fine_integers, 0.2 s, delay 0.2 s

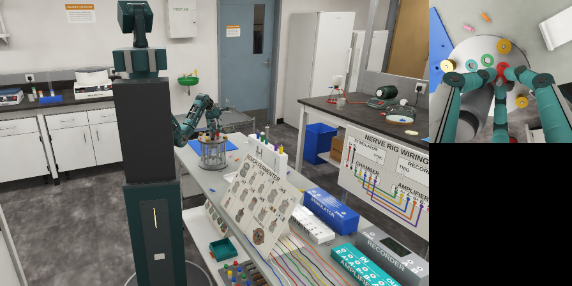R 421 -370 247, 7 -23 -97, -81 56 -19, 13, tips 0 -15 151, 12 7 152, -13 8 152. Base. Camera -1282 -107 875, 91 -13 -38, -15 -99 -2
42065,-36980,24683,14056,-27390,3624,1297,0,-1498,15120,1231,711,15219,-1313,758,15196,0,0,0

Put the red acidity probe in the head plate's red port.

42060,-36981,22995,14060,-27398,3672,12,0,373,14040,-1288,-742,13309,1185,-741,13301,-17,0,-2
